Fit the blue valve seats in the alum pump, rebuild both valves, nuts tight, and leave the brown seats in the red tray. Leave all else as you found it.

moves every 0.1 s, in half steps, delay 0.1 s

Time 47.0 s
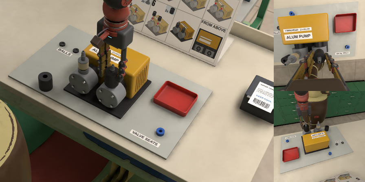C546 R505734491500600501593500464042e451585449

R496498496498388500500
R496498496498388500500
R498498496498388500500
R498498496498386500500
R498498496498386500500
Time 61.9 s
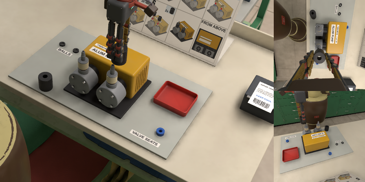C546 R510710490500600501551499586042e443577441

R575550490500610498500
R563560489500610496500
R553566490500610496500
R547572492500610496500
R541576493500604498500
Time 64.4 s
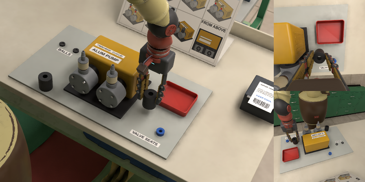C546 R535752487500600500586500449042e475603454

R496538500
R498522500
R496508500
R496502498
hold
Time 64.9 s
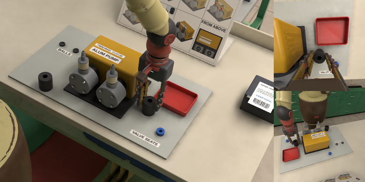C546 R535760488500600500586500449042e479608456

hold
R498498500500500500514
hold
hold
hold
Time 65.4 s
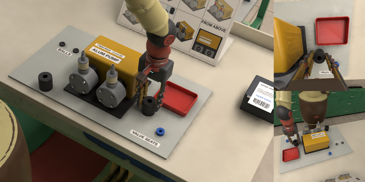C546 R535760488500600500586500449045e479608456

hold
hold
R496496498
hold
hold
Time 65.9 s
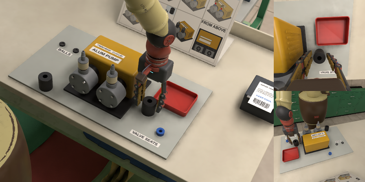C546 R535760487500600500586500449056e479608456

hold
R498466500
R498432500
R500400500
R496390500
R488390501
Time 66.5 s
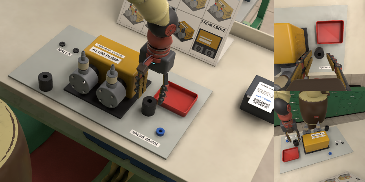C546 R535745487500600500586500449056e471597451

R478396502
R461402505
R447408506
R429432508
R413460509
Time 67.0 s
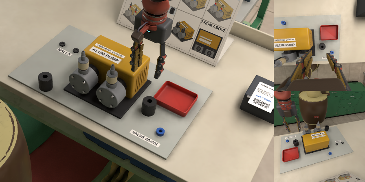C546 R528722488501600501586500449056e458585446

R405478510
R407492510
R433528506
R462564501
R486578499
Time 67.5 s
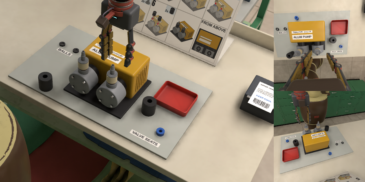C546 R506718491501600500586499449056e444579444

R496570500
R498548498
R496526498
R496508498
R496504498
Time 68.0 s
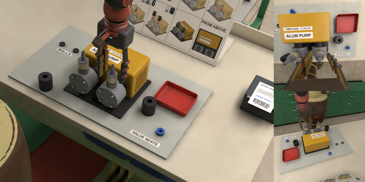C546 R505735491500600500586500449056e451585449

hold
hold
hold
hold
R498496498500500500466
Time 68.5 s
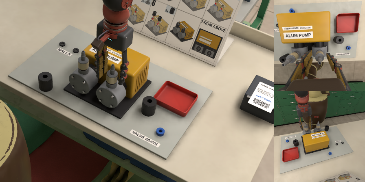C546 R504736491500600500586500449056e452586450

hold
hold
hold
hold
hold
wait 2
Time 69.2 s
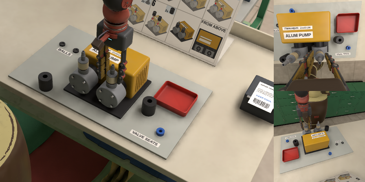C546 R504736491500600500586500449035e452586450

hold
hold
hold
hold
R500492498
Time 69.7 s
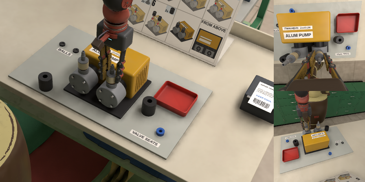C546 R504736491500600500586500449031e452586450

R500468498
R504446496
R525448490
R550472480
R578504475
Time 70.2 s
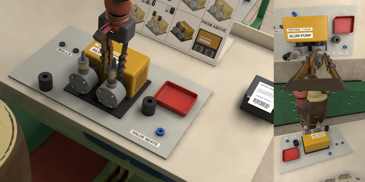C546 R506727490500600500586500449031e449582446

R595530470
R599542466
R595546464
R589554466
R585562469
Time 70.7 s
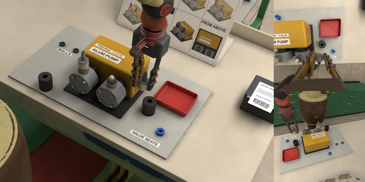C546 R533736482498600500586502449031e470595447

R581566473
R574564474
R552554480
R527542490
R508526497
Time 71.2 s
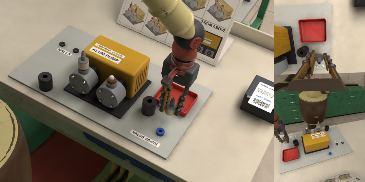C546 R552753475499600500586501449031e485609447

R498514500
hold
R498500500
hold
hold
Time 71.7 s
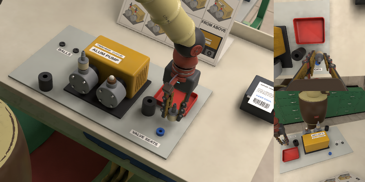C546 R553757475500600500586500449031e486611448

hold
R496496500
R496500500
R496518500
R498534502
R498534502
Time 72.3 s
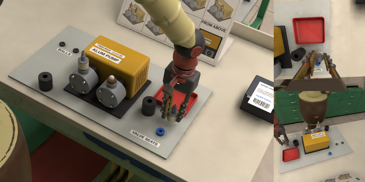C546 R553760475500600500586500449031e488614449

R498522502
R496510500
R496502498
hold
hold
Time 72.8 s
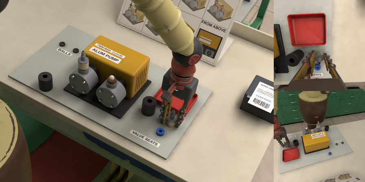C546 R553765476500600500586500449031e489616449

R498500498500498500515
hold
hold
hold
R498496500
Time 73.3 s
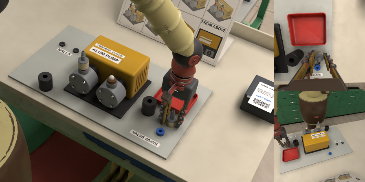C546 R553765475500600500586500450040e490617449

hold
hold
hold
hold
hold
R498466500
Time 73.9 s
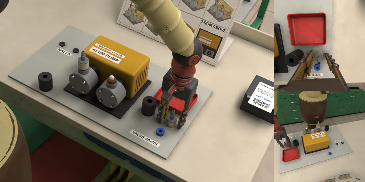C546 R553765475500600500586500450046e489616449

R496432500
R496406502
R486404503
R461416515
R431432528
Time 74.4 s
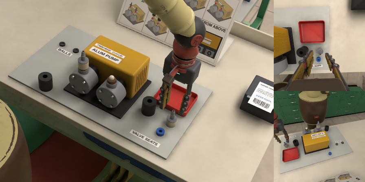C546 R551746476501600501586500450046e482605447

R411440534
R404440538
R400444538
R400448538
R400450538
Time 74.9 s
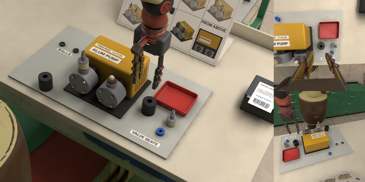C546 R527731486501600500586499450046e464590447

R400450540
R400450540
R400452540
R398460539500502502500
R398470539
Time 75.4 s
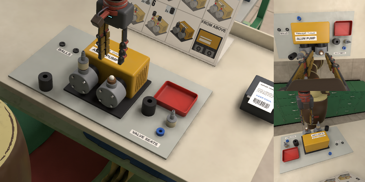C546 R498718498501600500586499449046e440578445

R407486536500500502500
R423508530
R454546516
R481576506
R496580500
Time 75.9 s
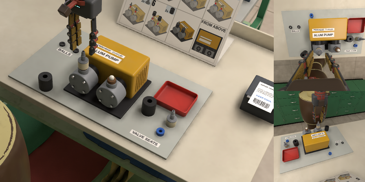C546 R482725504501600499586499449046e436580450

R500560498
R498534496
R499516494
R498506496
R500502498
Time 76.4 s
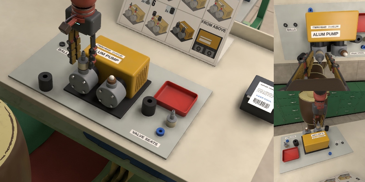C546 R482735504500600500586500449046e440584454

hold
hold
hold
hold
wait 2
R500500496
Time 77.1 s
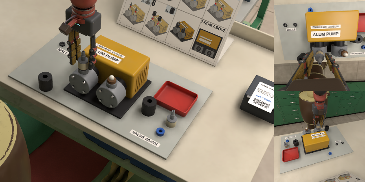C546 R482735504500600500586500449046e440584455

R502500496
hold
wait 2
R498496496500500500476
hold
hold
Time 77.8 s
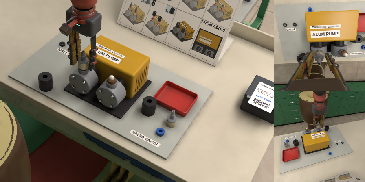C546 R482736504500600500586500449046e441584455

hold
hold
hold
hold
hold
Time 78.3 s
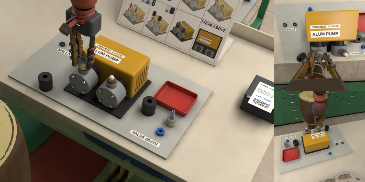C546 R482736504500600500586500449031e441584455

hold
hold
R500482498
R500456500
R487444509
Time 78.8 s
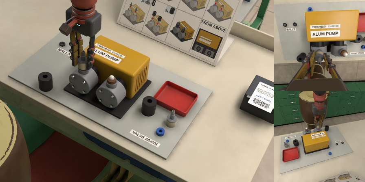C546 R482734504500600500586500449031e439582453

R466458521
R443488537
R425516554
R421534557
R425536552
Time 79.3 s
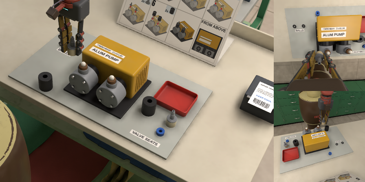C546 R469730514501600499586499449030e432582457

R445548537
R470570518
R488586505
R496586502
R496568500
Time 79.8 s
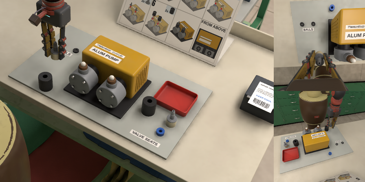C546 R459745521500600499586499449030e433590468

R496542498
R498520498
R500510496
hold
hold
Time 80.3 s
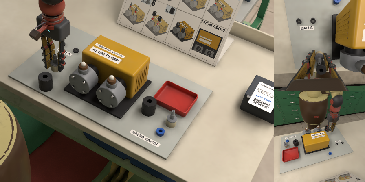C546 R458757521500600500586500449030e436597475

hold
hold
R500518498
R498538498502500500500
R498538496
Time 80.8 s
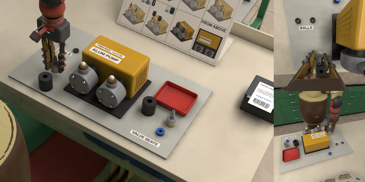C546 R458761521500600499586500449030e437600478

R500522498
R500510496
R500504496
hold
hold
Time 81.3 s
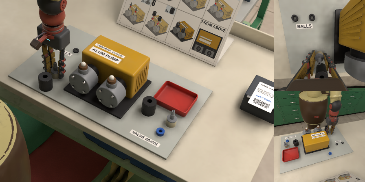C546 R458765521500600500586500449030e438602479

R500500498500500500515
hold
hold
hold
hold
hold
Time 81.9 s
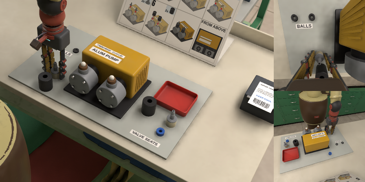C546 R458766522500600500586500449044e438602480

hold
hold
hold
hold
R502466498
R502432498
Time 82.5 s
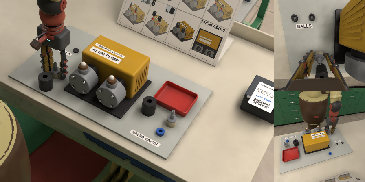C546 R458763521500600500586500449046e438601478

R502402498
R501390494
R502390496
R508402495
R532428479
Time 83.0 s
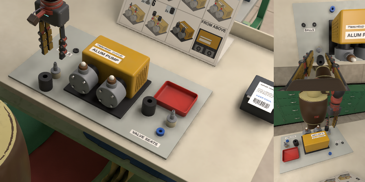C546 R458739521500600501586500449046e432587465

R558450459
R577464442
R588468437
R577486440
R562504451
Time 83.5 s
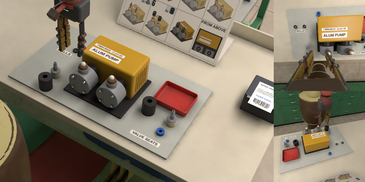C546 R477728508499600501586501449046e435580452

R537526471
R515538487
R502532496
R500518498
hold
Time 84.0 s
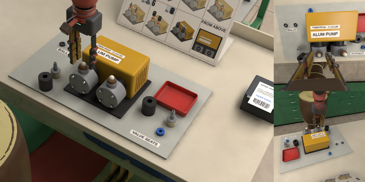C546 R482735504500600500586500449046e441584454

R498500496
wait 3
R500498498
R500498498500500500462
hold
hold
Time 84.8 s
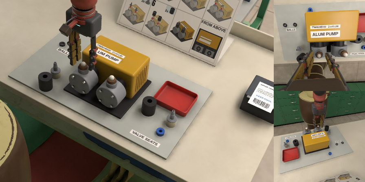C546 R482736504500600500586500449046e441584455

hold
hold
hold
hold
hold
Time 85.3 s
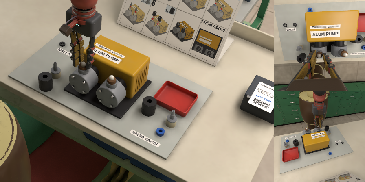C546 R482736504500600500586500449018e441584455

hold
hold
hold
hold
R498494498
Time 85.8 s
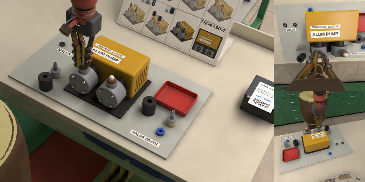C546 R482736504500600500586500449014e441584455

R498472504
R497454516
R490464547
R483490579
R479510601
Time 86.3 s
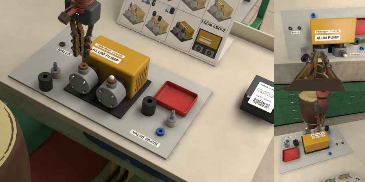C546 R481729511500600500586500449013e438582454

R477516606
R477516604
R478518598
R481538585
R484560571
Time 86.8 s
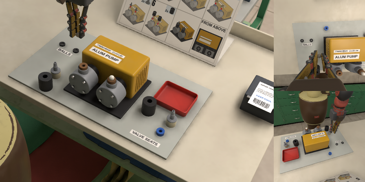C546 R475735539500600499586499449013e439591472

R487572563
R489568557
R493552538
R496534518
R500516502
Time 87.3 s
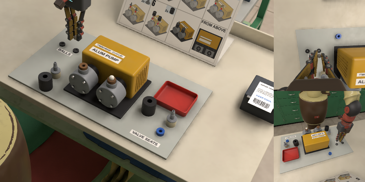C546 R471752554500600499586500449013e442605488

R500506498
R500502496
hold
hold
hold
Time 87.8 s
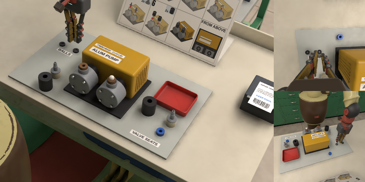C546 R471754554500600500586500449013e442607489

R500522496
R501544494
R501548494
R500530500
R500514498
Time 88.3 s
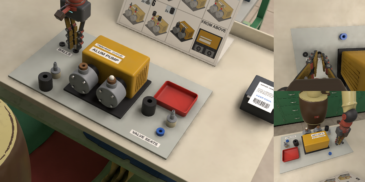C546 R471763554500600500586500449013e443612492

R500504496
R500500496
hold
hold
R500498498500500500514
hold
